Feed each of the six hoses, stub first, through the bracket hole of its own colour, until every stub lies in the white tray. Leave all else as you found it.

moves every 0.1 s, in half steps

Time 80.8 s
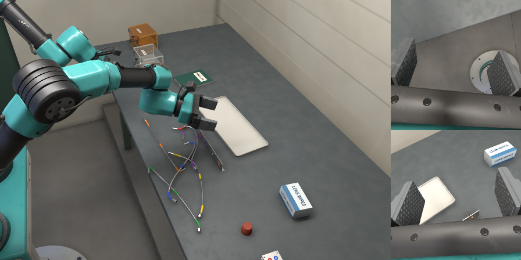C544 R522689463597523490490499401094 L428698515544588516495520402094

R497536532523552510500
R492538536523548513500
R486542538519544515500
R477544543519540518500
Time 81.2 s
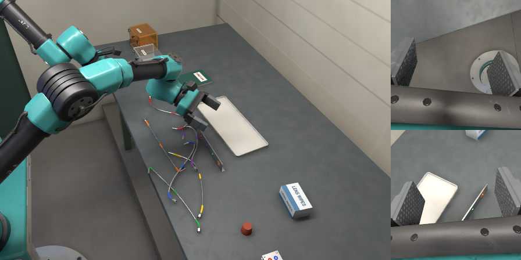C544 R520697471585537462455512412094 L428698515544588516495520402094

R468544544517536519500
R464542545516534518500
R461542545515532519500
R460540546514528522500
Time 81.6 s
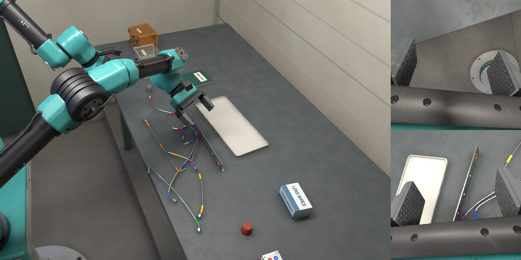C544 R511706481566554448432513427094 L428698515544588516495520402094

R457536546513524520500
R457534546511522521500
R459530542510518520500
R462526536509516518500
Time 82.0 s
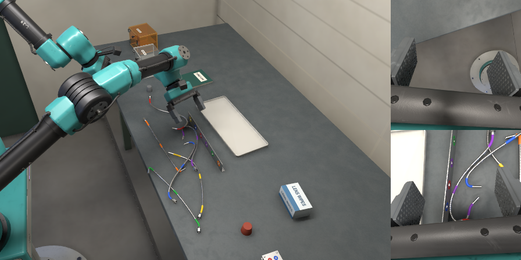C544 R502713491549567444421507440094 L428698515544588516495520402094

R464520535508514517500
R469518531507510515500
R474514525506508511500
R479510519504506509500
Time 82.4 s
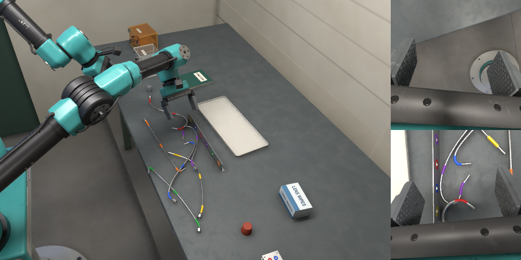C544 R495717497537574444416502446094 L428698515544588516495520402094

R485508514503504508500
R490504507502504503500
hold
hold
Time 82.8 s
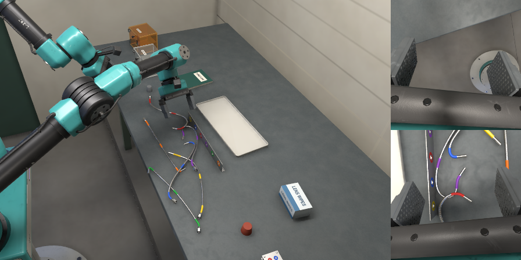C544 R493718498534576444414500448094 L428698515544588516495520402094

hold
R500524500500500500466
R500550500
R500560500
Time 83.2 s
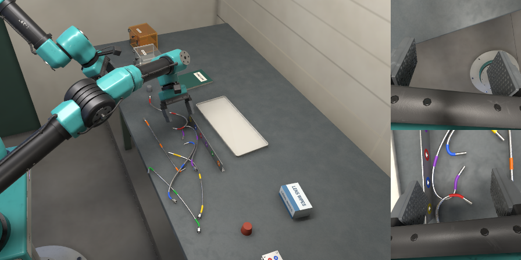C544 R493725498534576444414500448079 L428698515544588516495520402094

R501552502
R500534500
hold
hold
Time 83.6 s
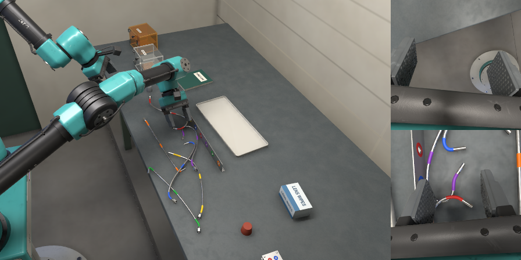C544 R494730498534576444414500448060 L428698515544588516495520402094

hold
R510516500500500500460
R519532498500500500460
R519538498498500501461
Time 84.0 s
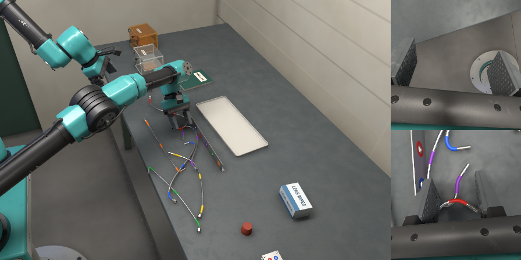C544 R496735498534576444414500448043 L428698515545588516495520402094

R512532499500500500500
R506528501
R503520500
R500514500
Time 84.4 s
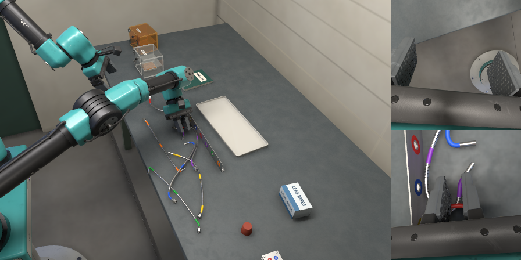C544 R497740498534576444414500448018 L428698515544588516495520402094

hold
R500502500
hold
hold
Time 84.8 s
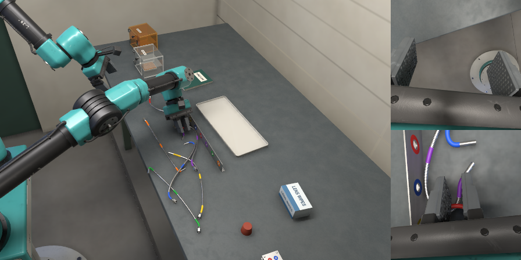C544 R497740498534576444414500448018 L428698515545588516495520402094

R500504500
R500506500
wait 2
R500506500500500500482
hold
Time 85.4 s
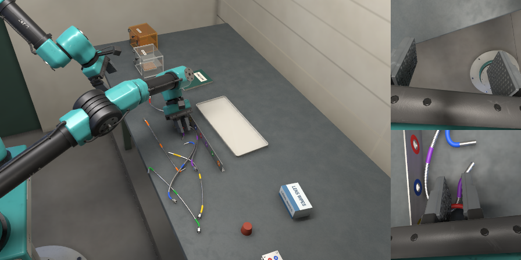C544 R497740498534576444414500448015 L428698515545588516495520402094

hold
hold
hold
hold
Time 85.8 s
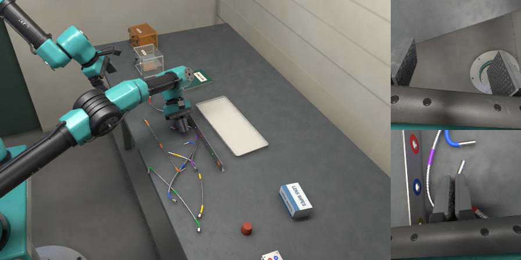C544 R497740498534576444414500448004 L428698515545588516495520402094

hold
hold
R504494482500496500500
R508478464501494502500
R510460454502492503500
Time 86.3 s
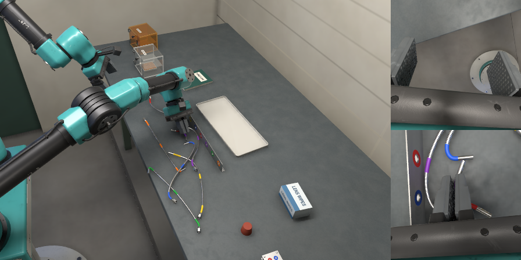C544 R498737493535576446416500446004 L428698515545588516495520402094

R509450456502488503500
R512430456504480502500
R514412459505472504500
R514404462505470506500
